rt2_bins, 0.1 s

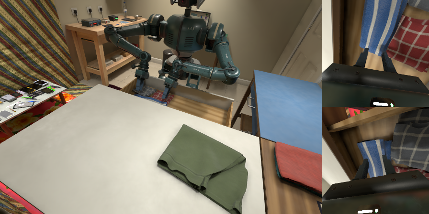R 418 -151 729, 45 2 -89, -89 -3 -45, 40. L 421 35 728, 45 -15 -88, -89 -1 -45, 40. Base. Camera 1177 286 1275, -74 -26 -62, -39 92 7

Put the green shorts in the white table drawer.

0 127 130 136 128 131 128 162 127 130 135 129 131 128 163 128 128 128
